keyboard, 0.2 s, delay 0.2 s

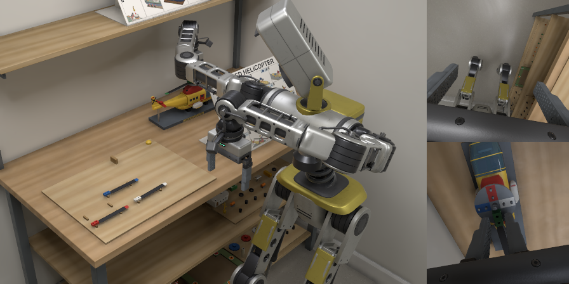R -75 1037 2116, 0 100 1, 66 0 -76, 21. L 54 878 1215, 0 100 0, -71 0 70, 110. Base. Camera 1200, 1 54 84, 100 -2 0

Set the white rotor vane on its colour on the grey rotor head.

R> a7 r7 s26 q8
